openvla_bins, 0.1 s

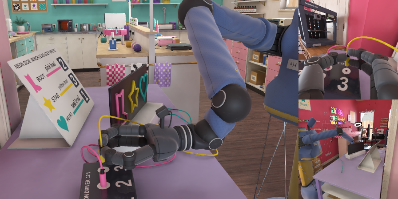R -107 108 611, -96 9 -28, -30 -31 91, 1, tips 0 -14 158, 15 7 160, -15 11 159. Base. Camera 391, -1 -95 -30

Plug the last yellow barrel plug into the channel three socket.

128 130 128 128 128 128 0 128 128 128 128 128 128 128 128 128 128 128 128
